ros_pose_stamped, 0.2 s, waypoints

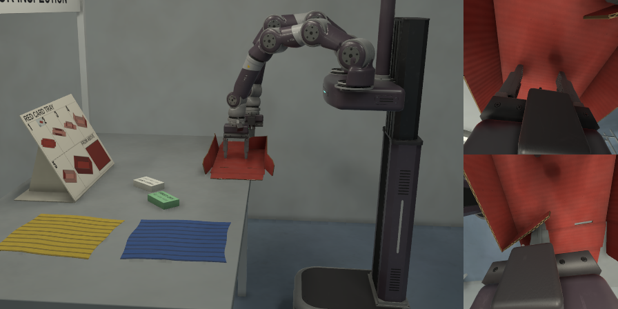R 431 -132 28, -1 20 -98, 100 5 0, 0. L 480 2 15, 0 0 -100, -100 -6 0, 70. Base. Camera 266 2084 580, 11 -96 -26, -99 -11 1
right_pose: {position: {x: 0.4306, y: -0.1323, z: 0.0278}, orientation: {x: -0.685, y: -0.721, z: -0.069, w: 0.076}}
right_gripper: {position: 0.0000}
left_pose: {position: {x: 0.4803, y: 0.0022, z: 0.0150}, orientation: {x: -0.727, y: 0.687, z: -0.003, w: 0.000}}
left_gripper: {position: 0.0700}
base: {forward: 0.0000, left: 0.0000, turn_left: 0.000}

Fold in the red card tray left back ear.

right_pose: {position: {x: 0.4219, y: -0.1143, z: 0.0279}, orientation: {x: -0.685, y: -0.721, z: -0.070, w: 0.077}}
left_pose: {position: {x: 0.4781, y: 0.0035, z: 0.0102}, orientation: {x: -0.727, y: 0.687, z: -0.004, w: 0.003}}
left_gripper: {position: 0.0703}
base: {forward: -0.0001, left: 0.0000, turn_left: 0.000}
